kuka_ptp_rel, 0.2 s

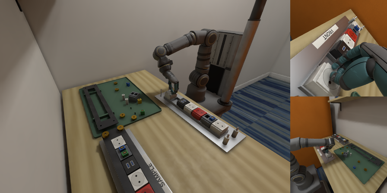R joints 10 -6 4 112 38 84 -106, 353 72 64, -1 1 -100, -4 100 1, 4, tips 14 36 101, 18 56 107, 4 50 104. Torso joints 355. Base. Camera 790 555 453, -40 -73 -55, -87 50 -3

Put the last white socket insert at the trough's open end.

PTP_REL {A1 0.00, A2 -0.06, A3 -0.01, A4 0.07, A5 0.00, A6 -0.01, A7 -0.03}
GRIP(23.9)
SET_thumb({thumb_x -0.2, thumb_y -4.7, thumb_z 0.1})
SET_index({index_x 1.0, index_y -2.7, index_z -0.3})
